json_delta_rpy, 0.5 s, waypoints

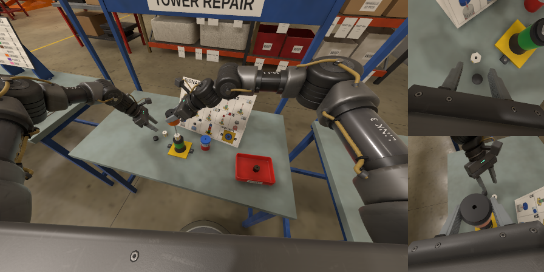R 551 162 265, 16 75 -64, 98 -21 0, 55. L 638 303 98, 14 -45 -88, -95 -30 0, 50. Base. Camera 126 4 662, 62 3 -78, 5 -100 0

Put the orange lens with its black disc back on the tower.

{"right": {"position": {"x": 2.4, "y": 0.4, "z": -19.0}, "rotation": {"roll": 0.2, "pitch": -0.1, "yaw": -0.2}, "grip": 0.41}, "left": {"position": {"x": -0.1, "y": -1.1, "z": 0.3}}}
